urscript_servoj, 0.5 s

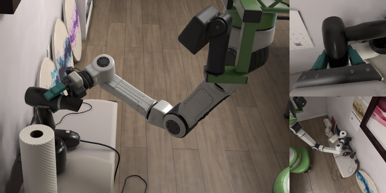R joints 46 24 -10 79 -108 78 7, 899 -172 299, 76 57 -32, -13 -34 -93, 63. Torso joints 220. Camera 658 1196 1199, -5 -85 -53, -100 2 6
servoj([0.8109, 0.4163, -0.1761, 1.3845, -1.8853, 1.3698, 0.1139])
rq_move(85)
set_torso([0.220])

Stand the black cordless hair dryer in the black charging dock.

servoj([0.7812, 0.2968, -0.1666, 1.4525, -1.7957, 1.3098, 0.1057])
rq_move(111)
